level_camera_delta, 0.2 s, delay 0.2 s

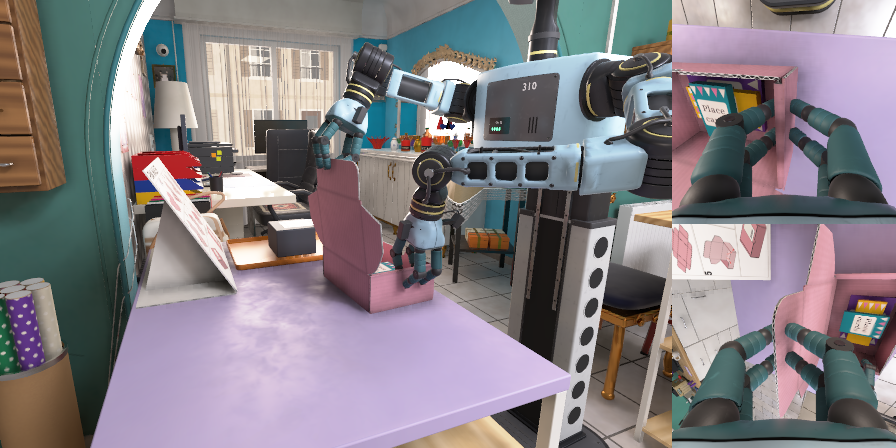R -17 64 785, -42 89 -20, 80 46 38, 0, tips 19 -7 131, 19 8 130, -19 8 130, -19 -8 130. L 145 273 700, -10 97 22, 41 24 -88, 4, tips 19 12 130, 19 -8 131, -19 -8 130, -19 12 130. Base. Camera 1130, 0 23 97, 100 1 0

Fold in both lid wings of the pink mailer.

R516503507493500519500t500515492i500479489m500478488r500520489 L500499500500500500496t500487494i500523487m500522488r500478489 B500500500
